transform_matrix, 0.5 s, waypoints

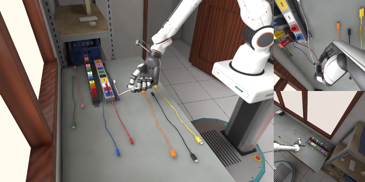R 687 -47 131, 79 60 -12, -10 -6 -99, 1, tips 24 50 155, 25 80 159, 9 64 89, -14 61 79, -31 59 72. Base. Camera 881 637 651, -25 -76 -61, -95 31 0
matrix: 0.602 -0.102 0.792 0.687 -0.798 -0.058 0.600 -0.047 -0.015 -0.993 -0.116 0.131; gripper: 0.001; thumb: 0.024 0.050 0.155; index: 0.025 0.080 0.159; middle: 0.009 0.064 0.089; ring: -0.014 0.061 0.079; little: -0.031 0.059 0.072
base: 0.000 0.000 0.000

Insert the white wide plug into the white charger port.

matrix: 0.379 -0.150 0.913 0.687 -0.901 0.165 0.401 -0.055 -0.211 -0.975 -0.072 0.144; gripper: 0.000; thumb: 0.026 0.066 0.147; index: 0.028 0.066 0.150; ring: -0.014 0.061 0.080; little: -0.030 0.059 0.073
